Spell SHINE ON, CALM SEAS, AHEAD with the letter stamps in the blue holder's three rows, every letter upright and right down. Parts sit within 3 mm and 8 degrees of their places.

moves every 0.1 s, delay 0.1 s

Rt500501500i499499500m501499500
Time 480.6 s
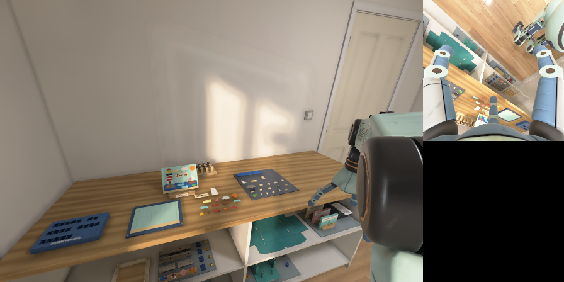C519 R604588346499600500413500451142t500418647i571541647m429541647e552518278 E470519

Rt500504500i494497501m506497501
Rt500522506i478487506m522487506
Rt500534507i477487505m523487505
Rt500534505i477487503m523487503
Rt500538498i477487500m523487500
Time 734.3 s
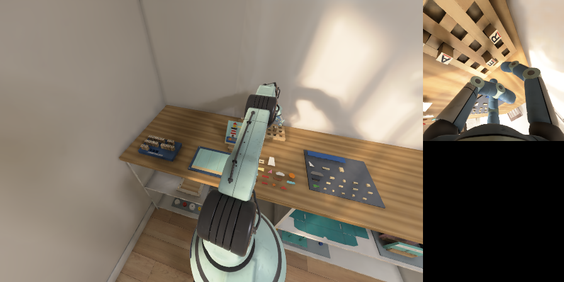C546 R608659448542591504590458508035t500529602i521512647m479512646e549580370 E427546

R500517500
R500512500
hold
R500502500
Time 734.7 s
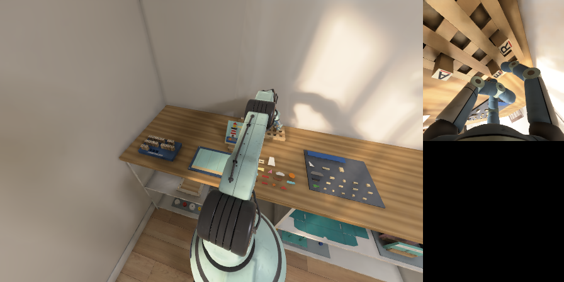C546 R608666448542591504590458508035t500528603i521512647m479512646e549583370 E427546

hold
hold
Ri496498501m504498501
hold
hold
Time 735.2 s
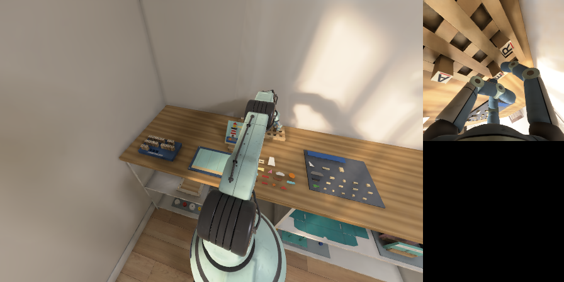C546 R608666448542591504590458508032t500528602i519511648m481511647e549584370 E427546

Ri496498501m504498501
Ri496498500
Ri496498500m504498500
Ri496498500m504498500
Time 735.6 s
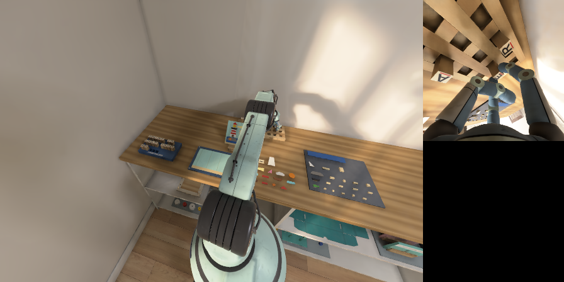C546 R608666448542591504590458508028t500528602i516509649m483509648e549584370 E427546

hold
Ri495498500m504499500
Ri494498499
Rm505500500
Ri495498498m506500499
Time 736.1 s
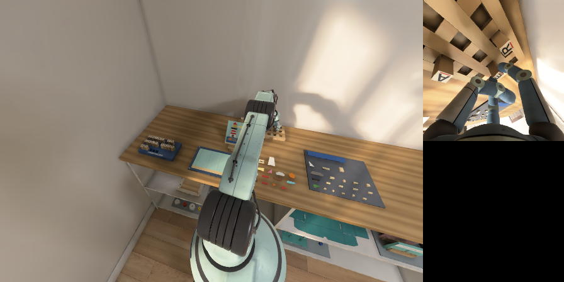C546 R608666449542591504590458508027t500528602i515509650m484509650e549583370 E427546

R500500500
R500495500
R500488501
R500476501500499500500
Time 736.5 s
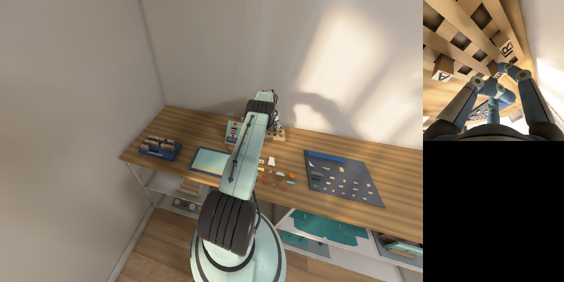C546 R608665448542591504590458508027t500528602i515508650m484509650e549583370 E427546

R496467501500498500500
R481465503498493502500
R464471506497486504500
R449481509496480505500
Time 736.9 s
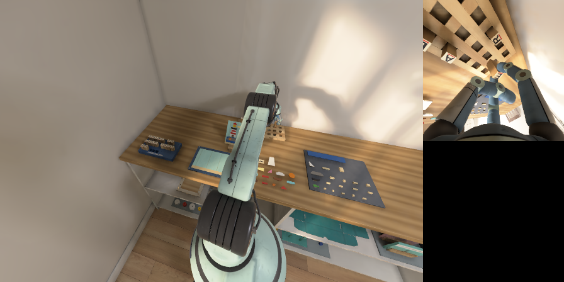C546 R605653449541591505590459513026t500528602i515507650m485510650e547574369 E427546

R441492510494477505500
R437498512494475505500
R437500511495475506500
R437500510496473506500
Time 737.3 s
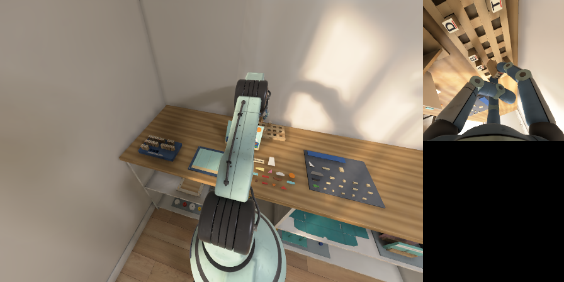C546 R580648454531594511583467546026t500528602i515507650m485510650e536563369 E427546

R437499510497472506500
R437500507497471506500
R437500504498471505500
R436500500498470505500
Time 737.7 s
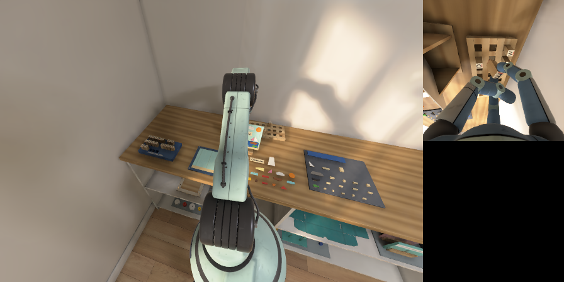C546 R548648458516597517554477581026t500528602i515507650m485510650e522556368 E427546

R436500496498470505500
R437500492499470505500
R437500489500469505500
R439499485500470505500
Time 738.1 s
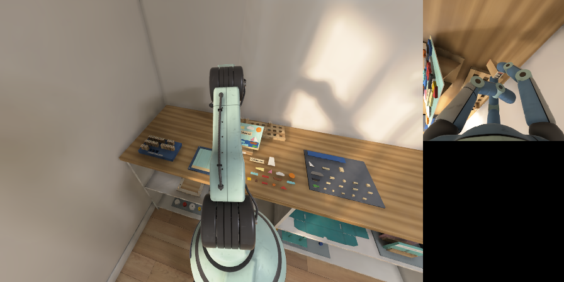C546 R523648457503598519520481596026t500528602i515507650m485510650e515552366 E427546

R438500481500470505500
R439500477500470505500
R442500474501471504500
R443500471502471504500
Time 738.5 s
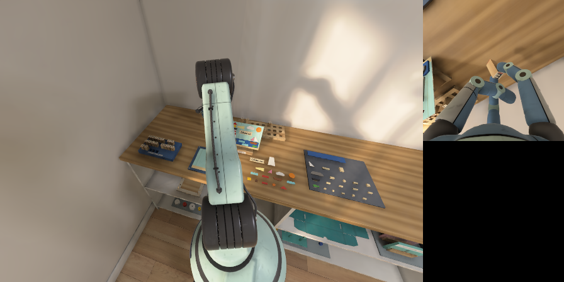C546 R496648449488598518477480595026t500529602i515507650m485510650e505545362 E427546

R444500469502471504500
R444500468503472504500
R444500468503473504500
R445500468504473504500
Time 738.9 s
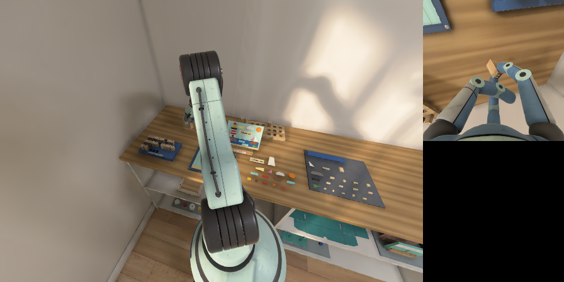C546 R468648433475596514437473573026t500528602i515507650m485510650e494538354 E427546

R444500467504473504500
R444500467505474504500
R444500468505475504500
R445500469505477503500
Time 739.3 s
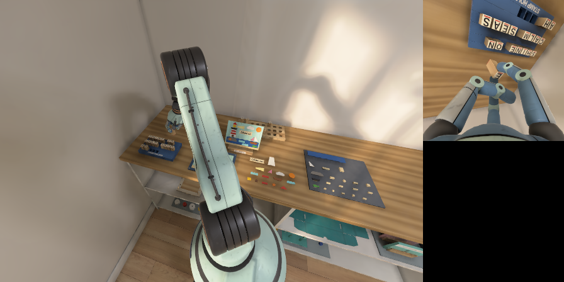C546 R443648419466594509415465541026t500529602i515507650m485510650e484536348 E427546

R449500470505479503500
R456500474505482503500
R465500480504486503500
R477500487502491502500
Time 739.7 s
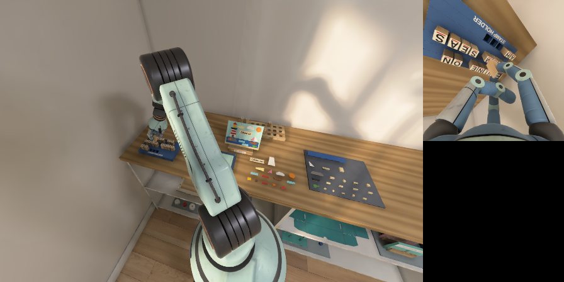C546 R422648407460592505409460511026t500528602i515507650m485510650e476536344 E427546

R486500493501495502500
R493500496
hold
hold
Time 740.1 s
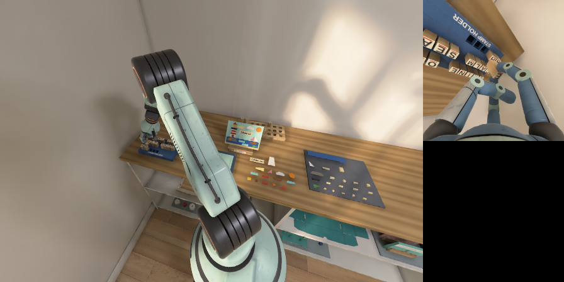C546 R416648403458591504409458504026t500528602i515507650m485510650e475536343 E427546

hold
R501502501499502500500
R501505500499504500500
R500506500498507500500
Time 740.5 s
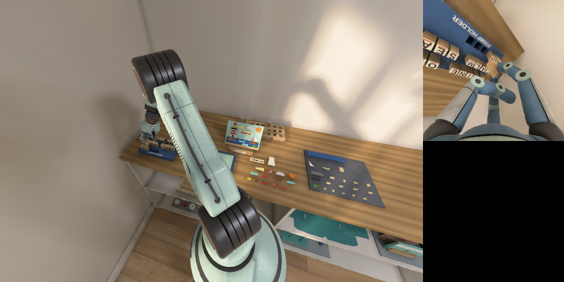C546 R416649404458591504410458507026t500528602i515507650m485510650e475536343 E427546

R500507500497510500500
R500512500497510500500
R500516499498509500500
R500519499499505500500
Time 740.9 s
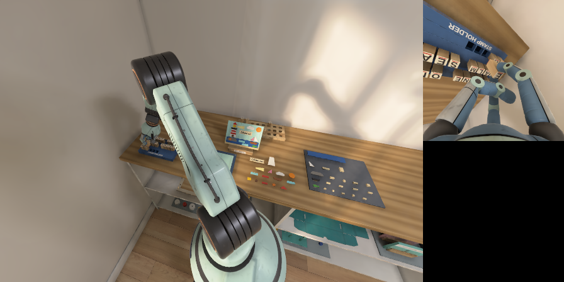C546 R416653404459591506411458520026t500528602i515507650m485510650e474538344 E427546

R500520500
R500517501
R500512500
hold
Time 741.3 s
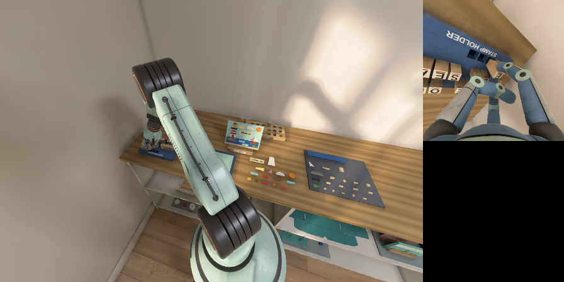C546 R416661404459591506412459523026t500529602i515507650m485510650e471542347 E427546

R501502499
hold
hold
R499502501500501500500
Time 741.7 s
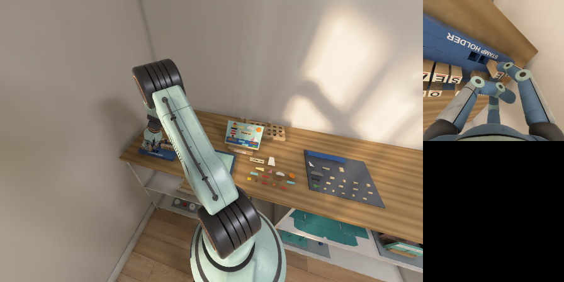C546 R416662403459591507412459523026t500528602i515507650m485510650e471543347 E427546

R499504500
R500506500
R500506500
R500506500
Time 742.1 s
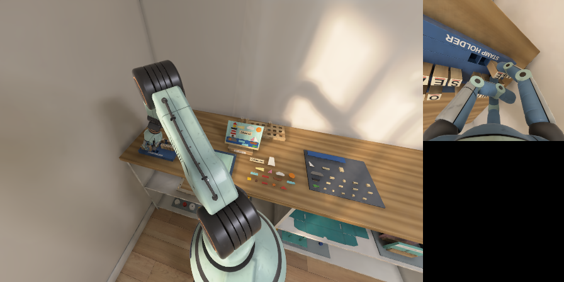C546 R416664404459591507412459524026t500529602i515507650m485510650e471543348 E427546

R500505500
R500503500
hold
hold
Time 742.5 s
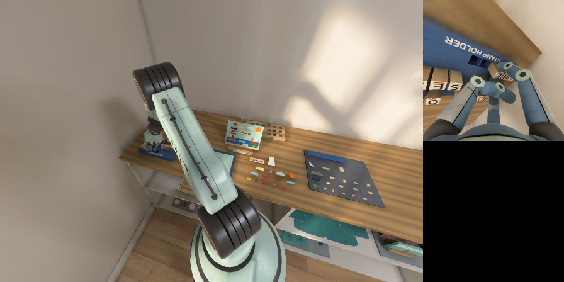C546 R416665404459591507412459524026t500528602i515507650m485510650e470545348 E427546

Ri506503500m494503500
Ri509505500m491505500
Ri509505500
Ri504503500m496502500
Ri498500500m498500500
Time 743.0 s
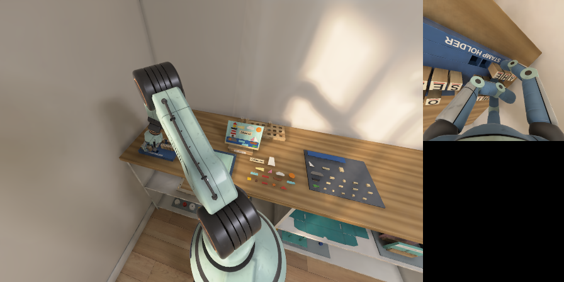C546 R416665403459591507412459524037t500528602i523511650m479514650e470545348 E427546

Ri496498500m501498500
Rm502496500
Rm503495500
Rm503495500
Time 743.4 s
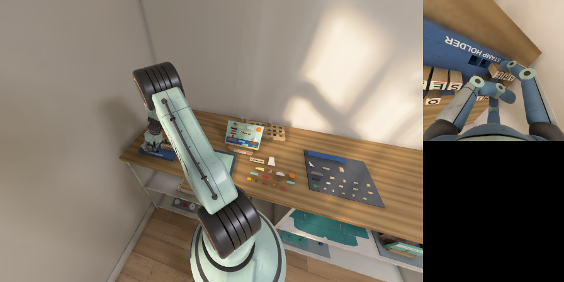C546 R416665404459591507412458524033t500529602i520510650m481512650e470545348 E427546

hold
Ri500500499m500501500
Ri501501498m497503498
Ri502502498m496505499
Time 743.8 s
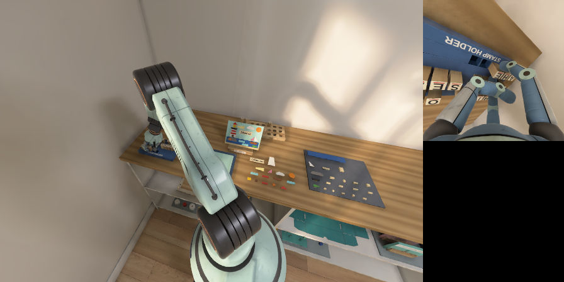C546 R416665404459591507412459524031t500528602i519510649m482509649e470545348 E427546

R500499500i502502498m496503498
Rm498502499
R500497500
R500496500
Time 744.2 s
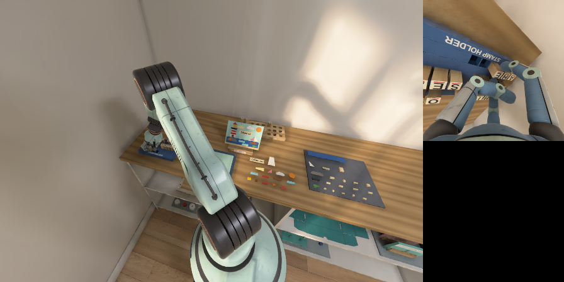C546 R416665404459591507412459524035t500529602i521511647m479512647e471545348 E427546

R500494500i500501500
R500491500500501500500
R503480502500503501500
R509469505499506501500m500500499
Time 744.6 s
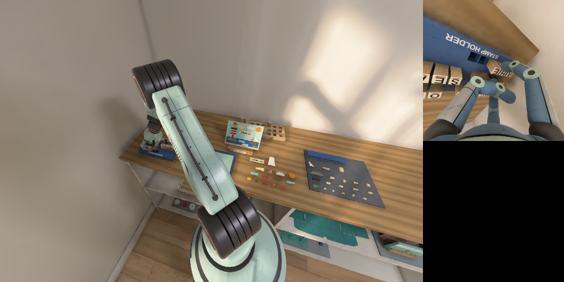C546 R416661404459591507413458525035t500528602i521512647m479512647e471543347 E427546

R525470514497512501500
R540477523494519500500
R550487529492523499500
R556495533490526499500
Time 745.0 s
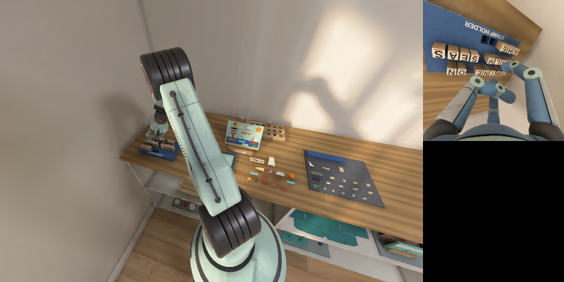C546 R429650411460591511421460546035t500528602i521512647m479512646e479536345 E427546

R557500533489528498500
R558500534490530498500
R558500534490531498500
R558500533490531498500
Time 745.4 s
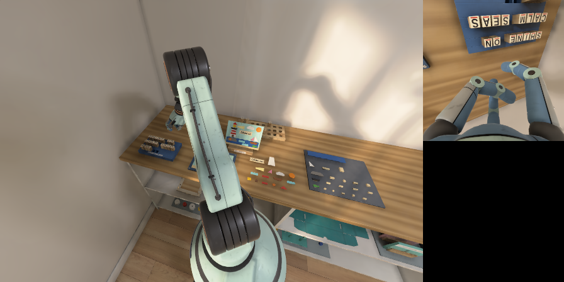C546 R455649426467594512448471580035t500528602i521512647m479512646e489537351 E427546

R557500533491532497500
R557500533492533496500
R558500533493534496500
R558500532494534496500
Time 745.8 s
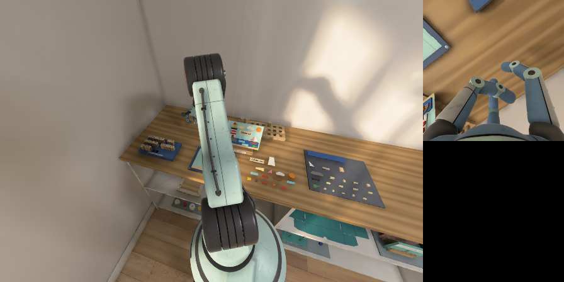C546 R480649440477596513491485598035t500528602i521512647m479512646e499542358 E427546

R559500529494534496500
R560500526495535496500
R561500522496535495500
R563500518497536494500
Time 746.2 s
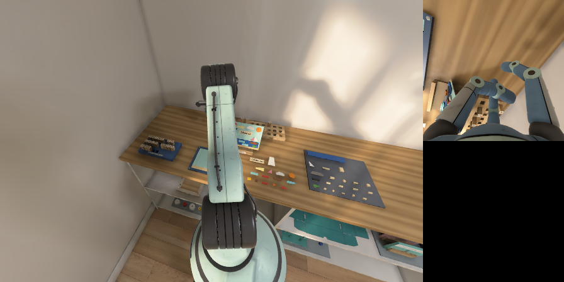C546 R507649452489599512541493591035t500529602i521512647m479512646e510550365 E427546

R563501512497535494500
R564501507497535493500
R566500501498536493500
R565500495498536493500
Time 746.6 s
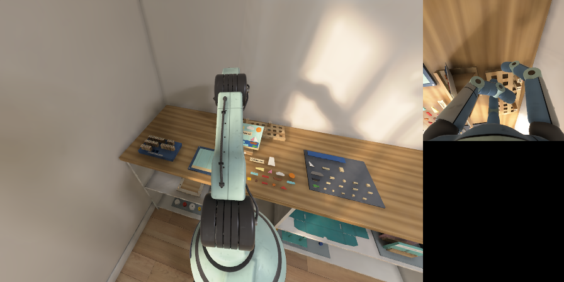C546 R539649456506599508585491552035t500528602i521512647m479512646e523560370 E427546

R564500488498534492500
R563500484498533492500
R563500482499532492500
R559501482500528493500
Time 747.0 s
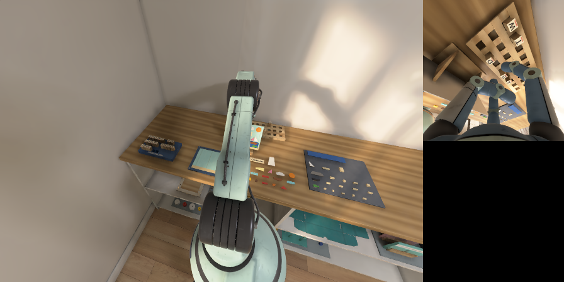C546 R567649450519598499598482505035t500528602i521512647m479512646e534565370 E427546

R550500485500523494500
R540500488500518495500
R527500492500512496500
R517500495501507497500
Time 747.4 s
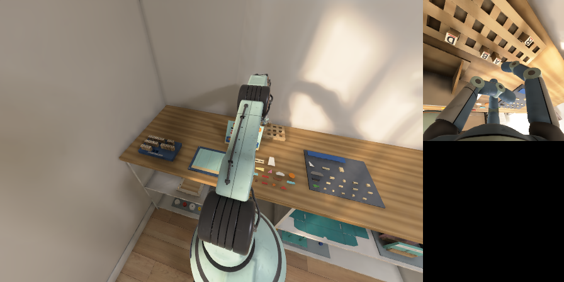C546 R585649445524597494595475479035t500528602i521512647m479512646e540568369 E427546

R507500498
hold
hold
hold
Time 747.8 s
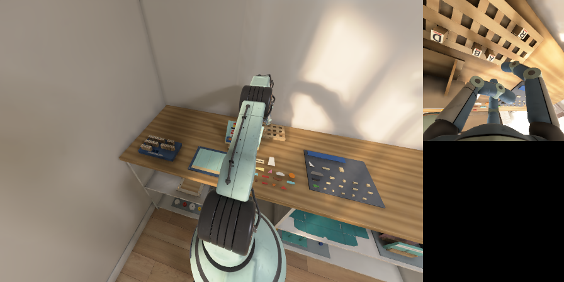C546 R588649444525596493593474475035t500528602i521512647m479512646e542569369 E427546

R500500500
R500502500
R500507499
R500515499500500501500
R501524499
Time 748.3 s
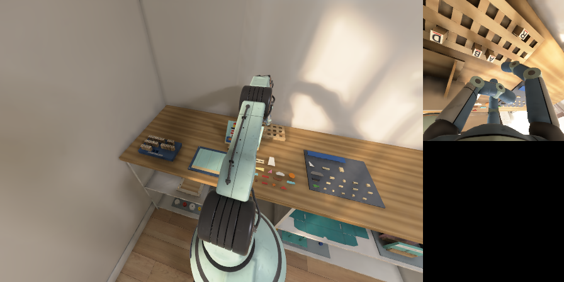C546 R587652444525597493593474475035t500529602i521512647m479512646e542570369 E427546

R501527500
R500526500
R500520500
R500515500
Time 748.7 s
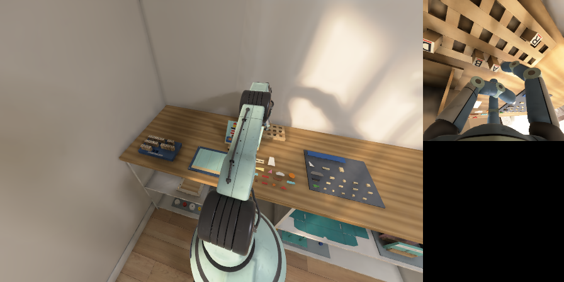C546 R588661443525597493593474475035t500528603i521512647m479512646e543575371 E427546

R500509500
hold
hold
hold
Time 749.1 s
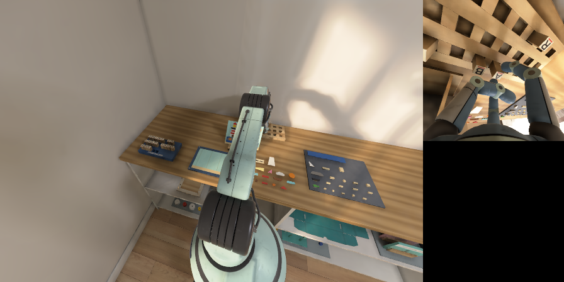C546 R588666443525597493593474475035t500529602i521512647m479512646e543577371 E427546

Ri496498501m503498501
hold
Rm503498501
Ri497498501m504498501
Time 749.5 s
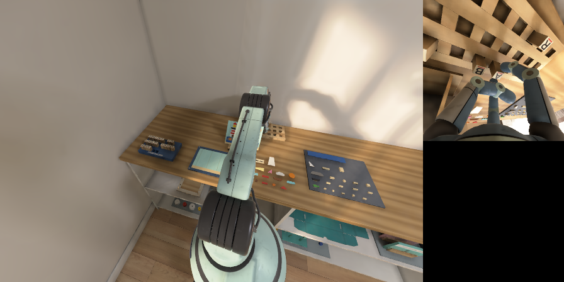C546 R588666443525597493593474475033t500528602i519511648m481511647e543577371 E427546

Ri497498500m504498500
Ri496498500m504498500
Ri496497500m504498500
Rm504498500
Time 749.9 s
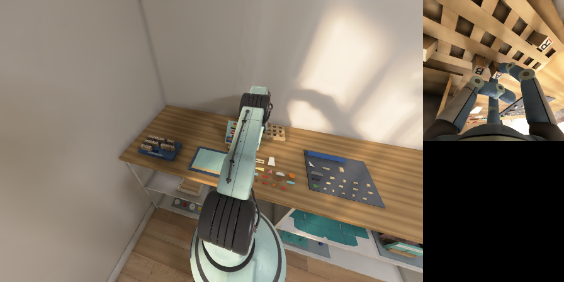C546 R588666443525597493593474475027t500528602i516509649m484509648e543577371 E427546

Ri496498500m504498500
Ri495498499m504498500
hold
Ri495499499m506498499
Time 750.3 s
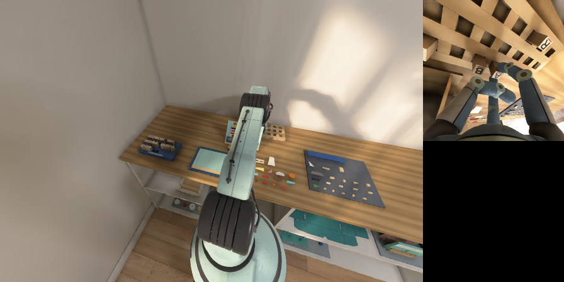C546 R588666444525597493593474475026t500528602i515508650m485508650e543577371 E427546

R500500500
R500495500
R500488500
R499476500500499500500
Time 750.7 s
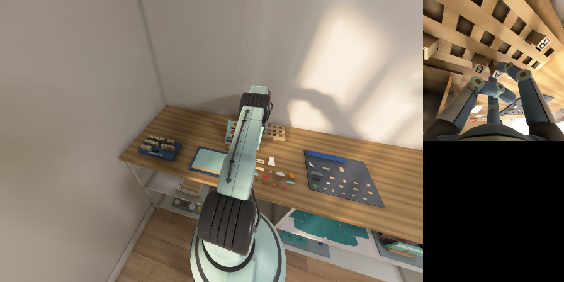C546 R588664443525597493593474475026t500528603i516508650m485507650e543576371 E427546

R496466501500497500500
R480465506499491500500
R461470512499483500500
R446482516499477500500
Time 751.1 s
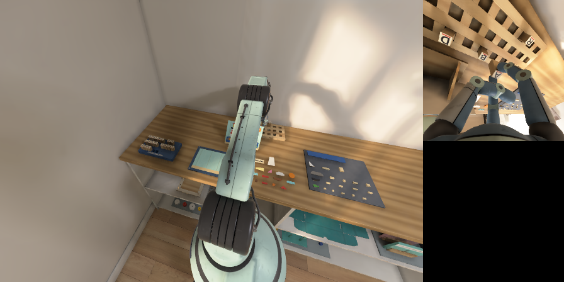C546 R582651446525597496595474485026t500529602i516508650m485507650e540568370 E427546

R439492518500473500500
R437498518500471501500
R435500517500469501500
R435500513499469501500
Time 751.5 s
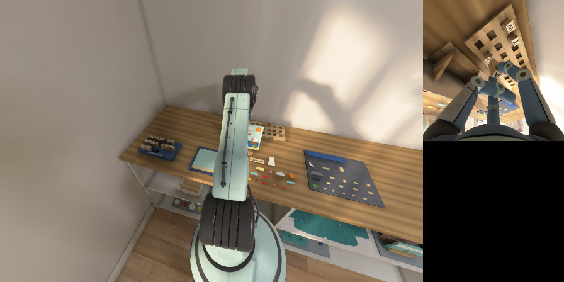C546 R555647453525597506593475525026t500528602i516508650m485507650e527559369 E427546

R434500508499468500500
R434500501500467500500
R435500494500466501500
R435500488499465501500
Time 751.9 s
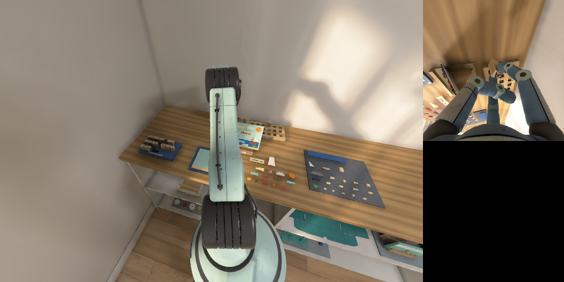C546 R526647456519597516570475567026t500529602i516508650m485507650e513553367 E427546

R437500484499465501500
R437500479499465501500
R439499474500465500500
R442500470500465500500
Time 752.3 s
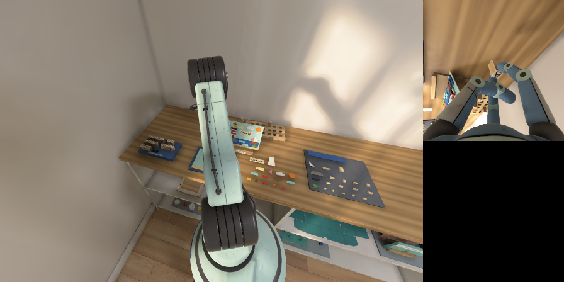C546 R495647446507597524520475595026t500528602i516508650m485507650e499542358 E427546

R443500467499465500500
R444500466499465500500
R444500466499465500500
R445500466499466500500
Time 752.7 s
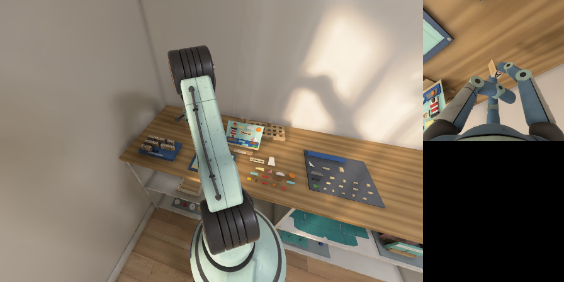C546 R473647434496597525475475594026t500528602i516508650m485507650e492536352 E427546

R444500466499466500500
R444500465499467500500
R445500465499468500500
R445500466499469500500
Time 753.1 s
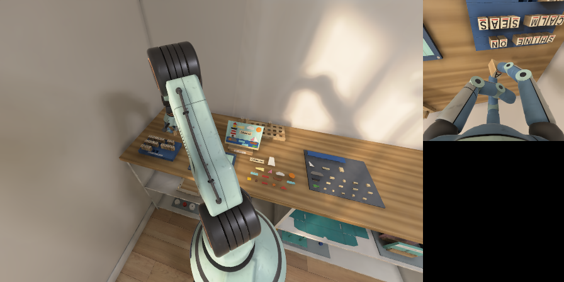C546 R448647418486597519432476570026t500528602i516508650m485507650e483533344 E427546

R447500468499472501500
R454500472499477501500
R464500478499482500500
R476500485500488500500
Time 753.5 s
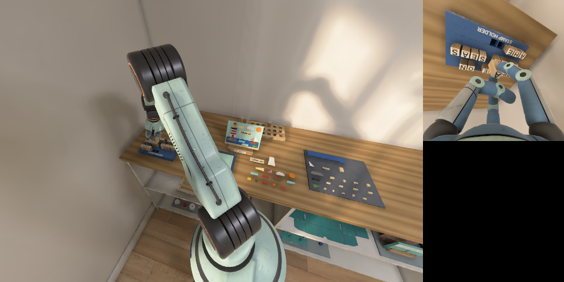C546 R426647405480597512411477539026t500528602i516508650m485507650e475533340 E427546

R486500491500493501500
R493500496
R498500499499499500500
hold
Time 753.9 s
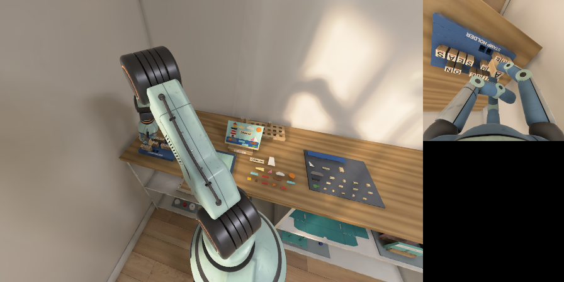C546 R420647401478597510408476530026t500529602i516508650m485507650e472534338 E427546

hold
R501504502499499501500
R501509503499498501500
R501516503498497500500
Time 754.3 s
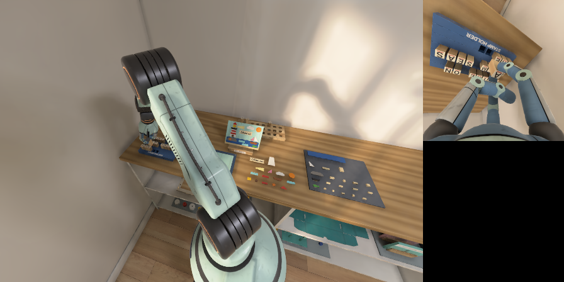C546 R421648402478597508407476529026t500528602i516508650m485507650e472534339 E427546

R500521502497497500500
R500523501
R500521501
R501515500
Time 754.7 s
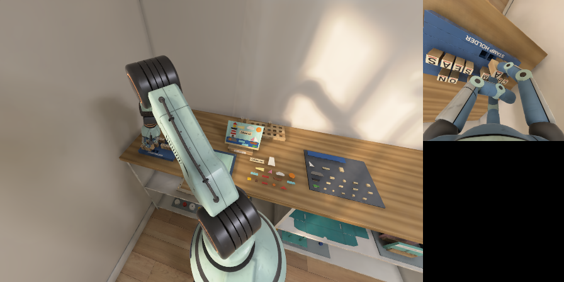C546 R421658402478597505406477527026t500528602i516508650m485507650e470541344 E427546

R500510499
R500505500
R500502500
hold
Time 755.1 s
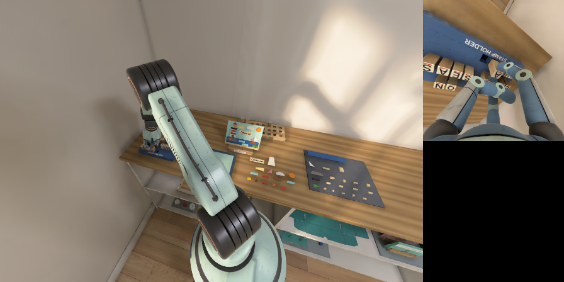C546 R421661402477597505407477527026t500528602i516508650m485507650e469542345 E427546

hold
R500502500500499500500
R500504499
R500506499
R500507500
